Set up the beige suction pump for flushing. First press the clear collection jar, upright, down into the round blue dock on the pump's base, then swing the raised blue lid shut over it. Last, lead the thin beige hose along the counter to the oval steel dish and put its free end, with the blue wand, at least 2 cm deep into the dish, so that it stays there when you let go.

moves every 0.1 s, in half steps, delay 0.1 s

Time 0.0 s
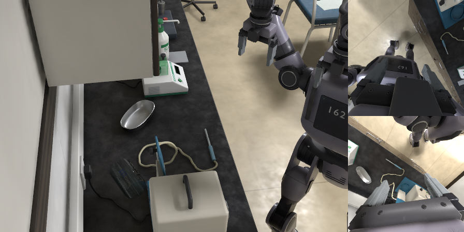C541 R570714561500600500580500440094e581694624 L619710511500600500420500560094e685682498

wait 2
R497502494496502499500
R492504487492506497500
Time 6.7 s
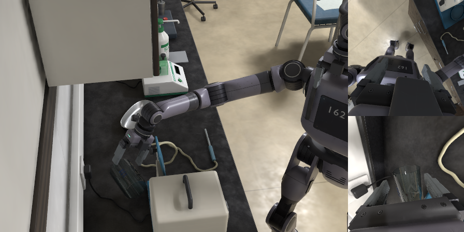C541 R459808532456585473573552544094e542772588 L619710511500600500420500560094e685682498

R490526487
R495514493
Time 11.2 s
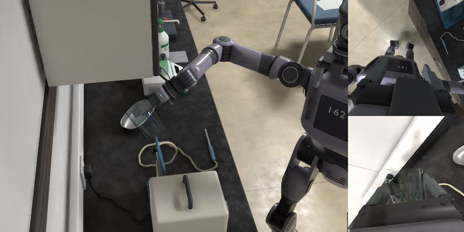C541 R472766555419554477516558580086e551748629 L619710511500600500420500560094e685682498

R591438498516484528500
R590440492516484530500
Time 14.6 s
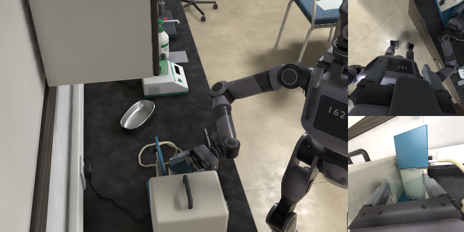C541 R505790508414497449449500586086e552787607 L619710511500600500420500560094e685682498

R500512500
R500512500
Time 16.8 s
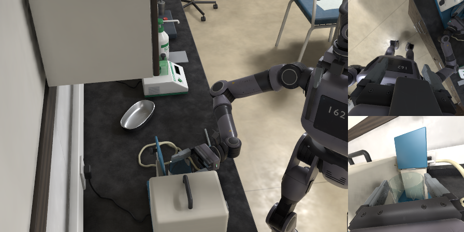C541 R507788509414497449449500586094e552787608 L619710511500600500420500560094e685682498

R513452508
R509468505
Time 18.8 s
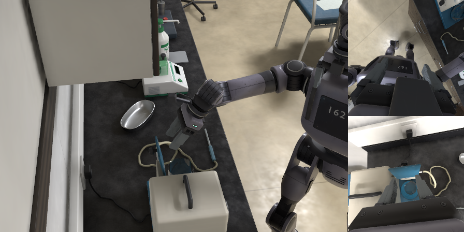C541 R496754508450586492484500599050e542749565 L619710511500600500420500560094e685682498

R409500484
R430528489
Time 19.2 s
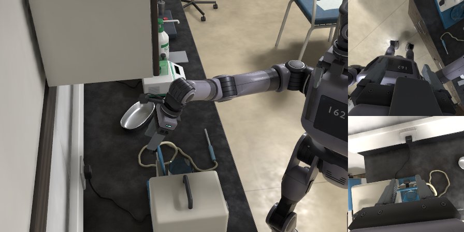C541 R482755505454589493485500599050e544743559 L619710511500600500420500560094e685682497

R533538506
R556520509
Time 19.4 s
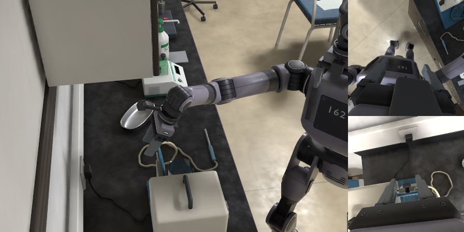C541 R482762505453588493485500599050e542750563 L619710511500600500420500560094e685682497

R564514510
R564520510
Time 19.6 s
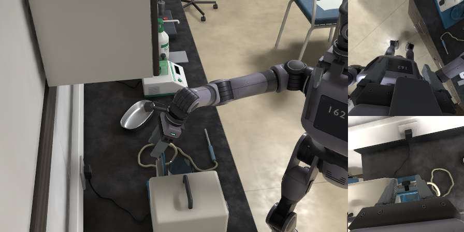C541 R487763506453588493485500599050e542752565 L619710511500600500420500560094e685682497

R560524508e494522531
R556534509e493512535
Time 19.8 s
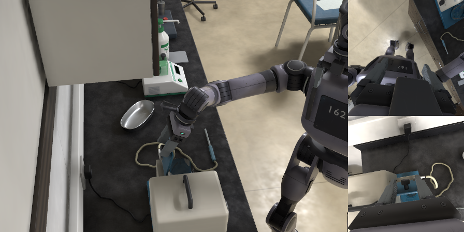C541 R495763507452588492485501599050e541755568 L619710511500600500420500560094e685682497

R549540508e493506537
R543542506e494504533
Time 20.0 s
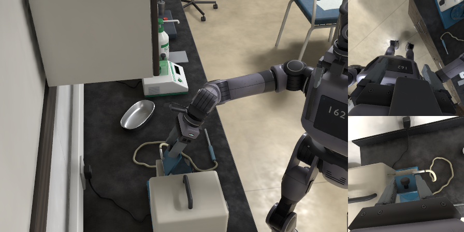C541 R502768508453588493485500599050e540757574 L619710511500600500420500560094e685682497

R535538505e496502529
R525536505
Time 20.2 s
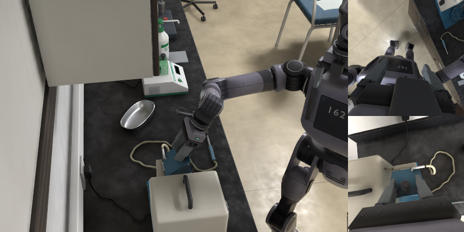C541 R505771509452588493486500599050e540757575 L619710511500600500420500560094e685682497

R516534502
R512530500
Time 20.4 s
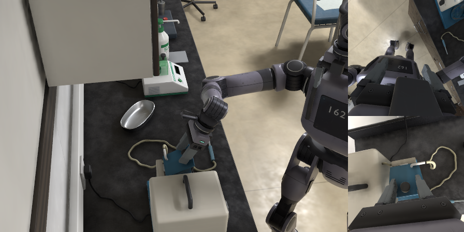C541 R508775509453588493486500599050e539758578 L619710511500600500420500560094e685682497

R508524501
R504518501
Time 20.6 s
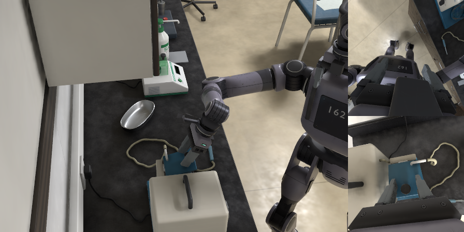C541 R510778509453588493486500599050e539759579 L619710511500600500420500560094e685682497

R502518502
R502516502
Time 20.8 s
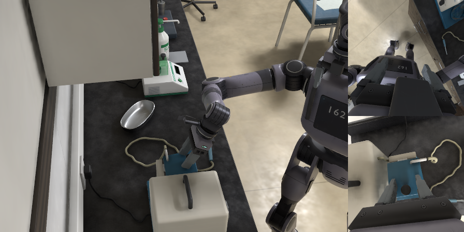C541 R510780509453588493486500599050e539760579 L619710511500600500420500560094e685682497

R502516500
R500510500
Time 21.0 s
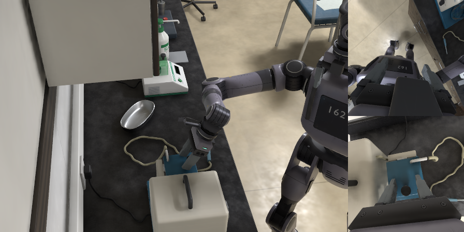C541 R511782509453588493486500599050e540761580 L619710511500600500420500560094e685682497

R500504500
hold
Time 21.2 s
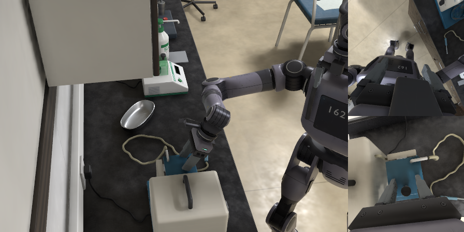C541 R511783510453588493486500599050e540762580 L619710511500600500420500560094e685682497

hold
R506478501500500500540
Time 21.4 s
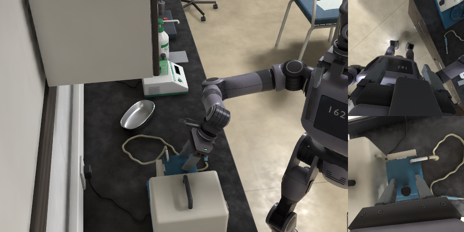C541 R511783510453588493486500599050e540762580 L619710511500600500420500560094e685682497

R509452509500500500540e495462505
R499440536500508498540e492444529
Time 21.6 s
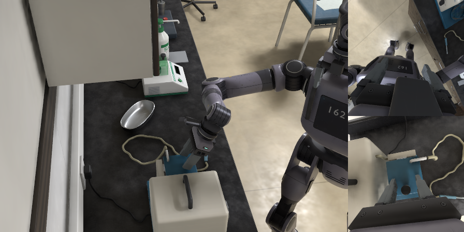C541 R511780510453588493485500599050e540761580 L619710511500600500420500560094e685682497

R483450571497516494540e493446557
R472470592497520492517e498468575
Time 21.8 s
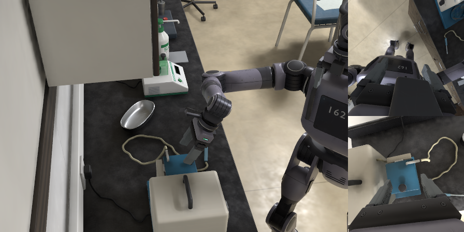C541 R510772517454589495491501600090e538752586 L619710511500600500420500560094e685682497

R465488601497522492500e504488578
R463496604497524492500e506492580
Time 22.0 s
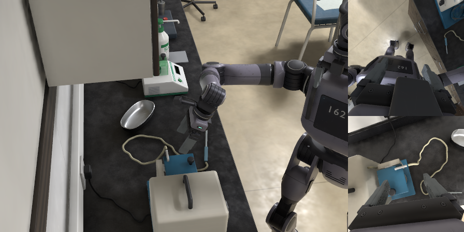C541 R508771525456590497497502600090e538751591 L619710511500600500420500560094e685682497

R461498604497524492500e514492577
R459504602497522494500
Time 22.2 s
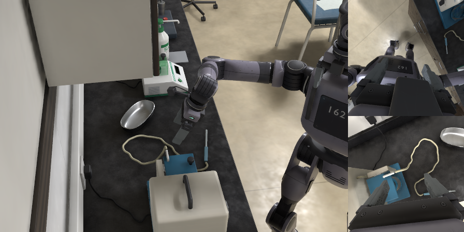C541 R504771537458591500506503600094e539750599 L619710511500600500420500560094e685682497

R457512600497522494500
R456524597497522492500
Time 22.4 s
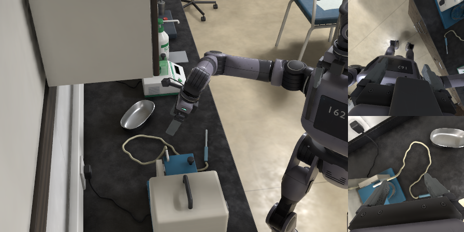C541 R499771548460592502515504599094e541750608 L619710511500600500420500560094e685682497

R456532595497522492500
R453540591499520494500
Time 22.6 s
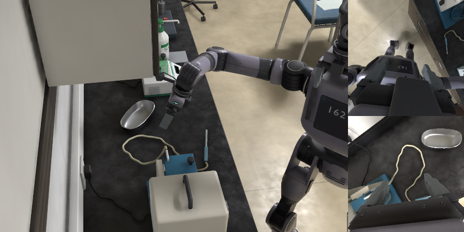C541 R494774558463593504523505597094e544750615 L619710511500600500420500560094e685682497

R453546587499518494500
R453548585497518494500
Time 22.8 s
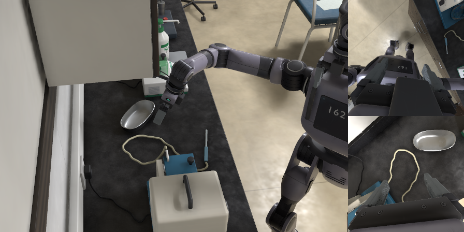C541 R489779568466594506530505595094e546750620 L619710511500600500420500560094e685682497

R453548587497520494500
R453548587497520496500
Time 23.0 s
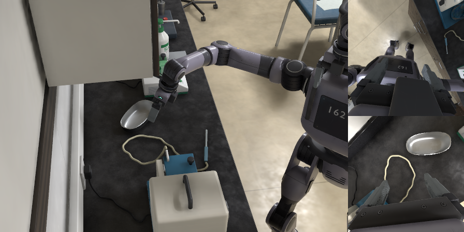C541 R484784577468595507537506593094e548750624 L619710511500600500420500560094e685682497

R453548585497520496500
R453548585497518494500
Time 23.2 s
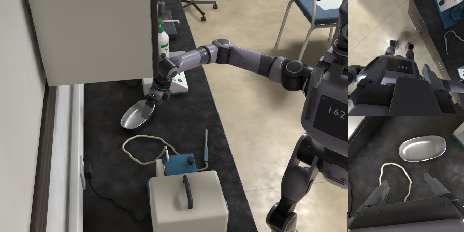C541 R479789587471595508544506590094e550749627 L619710511500600500420500560094e685682497

R453548585499518494500
R452548583499518494500
